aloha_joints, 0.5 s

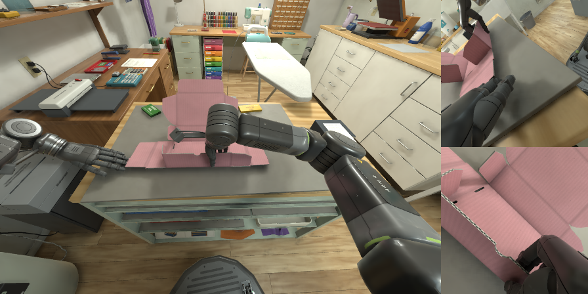R joints 83 26 -70 113 57 -102 77, 459 -42 51, -22 1 -97, 97 1 -22, 0, tips 16 41 123, 20 53 125, 5 52 124, -13 50 121, -28 51 109. L joints 76 56 -67 62 120 -89 -93, 517 365 -14, -1 -10 -99, 10 99 -10, 30, tips 55 -104 75, 27 -143 97, 4 -154 101, -18 -145 97, -40 -121 88. Torso joints 187. Base. Head -9 39. Camera 156 -11 468, 66 -12 -74, -16 -99 3
[1.328, 0.983, -1.166, 1.090, 2.091, -1.560, -1.623, 0.31, 0.055, -0.104, 0.075, 0.027, -0.143, 0.097, 0.004, -0.154, 0.101, -0.018, -0.145, 0.097, -0.040, -0.121, 0.088, 1.445, 0.448, -1.230, 1.980, 0.987, -1.784, 1.349, 0.00, 0.016, 0.041, 0.123, 0.020, 0.053, 0.125, 0.005, 0.052, 0.124, -0.013, 0.050, 0.121, -0.028, 0.051, 0.109, 0.187, 0.000, 0.000, 0.000, -0.159, 0.677]

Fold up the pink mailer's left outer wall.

[1.325, 0.941, -1.167, 1.279, 2.061, -1.439, -1.429, 0.31, 0.055, -0.104, 0.074, 0.026, -0.143, 0.097, 0.004, -0.153, 0.102, -0.018, -0.145, 0.097, -0.040, -0.123, 0.085, 1.435, 0.471, -1.324, 2.061, 0.856, -1.737, 1.423, 0.00, 0.019, 0.075, 0.103, 0.019, 0.032, 0.114, 0.005, 0.044, 0.120, -0.012, 0.044, 0.119, -0.028, 0.052, 0.109, 0.186, 0.000, 0.000, 0.000, -0.159, 0.677]
